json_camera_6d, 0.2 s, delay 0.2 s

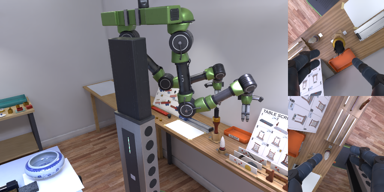R 587 117 1356, 9 94 34, -41 34 -85, 56, tips 0 -37 146, 12 36 146, -12 36 146. L 502 33 1610, 8 95 31, 16 -32 93, 66, tips 0 42 145, 12 -41 146, -12 -41 146. Base. Camera 1735, -9 -94 -34
{"right": {"position": [0.587, 0.117, 1.356], "rotation": [0.909, 0.065, -0.411, -0.407, 0.345, -0.846], "gripper": 0.056, "thumb": [0.000, -0.037, 0.146], "index": [0.012, 0.036, 0.146], "middle": [-0.012, 0.036, 0.146]}, "left": {"position": [0.502, 0.033, 1.610], "rotation": [-0.983, 0.027, 0.182, 0.164, -0.316, 0.934], "gripper": 0.066, "thumb": [0.000, 0.042, 0.145], "index": [0.012, -0.041, 0.146], "middle": [-0.012, -0.041, 0.146]}, "base": [0.000, 0.000, 0.000]}

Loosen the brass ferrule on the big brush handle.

{"right": {"position": [0.590, 0.119, 1.356], "rotation": [0.909, 0.066, -0.411, -0.407, 0.344, -0.846], "gripper": 0.056, "thumb": [0.000, -0.037, 0.145], "index": [0.012, 0.036, 0.146], "middle": [-0.012, 0.036, 0.146]}, "left": {"position": [0.506, 0.047, 1.618], "rotation": [-0.965, -0.005, 0.261, 0.251, -0.298, 0.921], "gripper": 0.066, "thumb": [0.000, 0.041, 0.145], "index": [0.012, -0.042, 0.147], "middle": [-0.012, -0.042, 0.147]}, "base": [0.000, 0.000, 0.000]}
